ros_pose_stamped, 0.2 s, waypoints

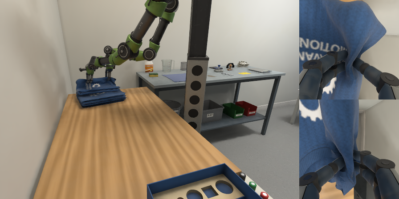R 607 -210 928, 30 -21 -93, 52 -78 35, 5, tips 0 -13 145, 12 9 147, -12 8 148. L 735 -101 928, 41 -23 -89, 60 -67 44, 5, tips 0 12 145, 12 -10 147, -12 -10 147. Base. Camera -36 1163 1284, 18 -92 -35, -98 -19 0
right_pose: {position: {x: 0.6069, y: -0.2103, z: 0.9283}, orientation: {x: 0.936, y: 0.297, z: 0.115, w: 0.149}}
right_gripper: {position: 0.0046}
right_thumb: {thumb_x: 0.0000, thumb_y: -0.0133, thumb_z: 0.1451}
right_index: {index_x: 0.0115, index_y: 0.0088, index_z: 0.1469}
right_middle: {middle_x: -0.0115, middle_y: 0.0080, middle_z: 0.1479}
left_pose: {position: {x: 0.7347, y: -0.1011, z: 0.9284}, orientation: {x: 0.901, y: 0.361, z: 0.151, w: 0.186}}
left_gripper: {position: 0.0048}
left_thumb: {thumb_x: 0.0000, thumb_y: 0.0122, thumb_z: 0.1449}
left_index: {index_x: 0.0115, index_y: -0.0099, index_z: 0.1474}
left_middle: {middle_x: -0.0115, middle_y: -0.0095, middle_z: 0.1468}
base: {forward: 0.0000, left: 0.0000, turn_left: 0.000}

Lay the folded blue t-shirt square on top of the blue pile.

right_pose: {position: {x: 0.6122, y: -0.2162, z: 0.9227}, orientation: {x: 0.936, y: 0.297, z: 0.114, w: 0.149}}
right_gripper: {position: 0.0000}
right_thumb: {thumb_x: 0.0000, thumb_y: 0.0095, thumb_z: 0.1332}
right_index: {index_x: 0.0115, index_y: -0.0094, index_z: 0.1373}
right_middle: {middle_x: -0.0115, middle_y: -0.0127, middle_z: 0.1370}
left_pose: {position: {x: 0.7395, y: -0.1064, z: 0.9243}, orientation: {x: 0.901, y: 0.361, z: 0.151, w: 0.186}}
left_gripper: {position: 0.0001}
left_thumb: {thumb_x: 0.0000, thumb_y: -0.0099, thumb_z: 0.1335}
left_index: {index_x: 0.0115, index_y: 0.0096, index_z: 0.1379}
left_middle: {middle_x: -0.0115, middle_y: 0.0087, middle_z: 0.1384}
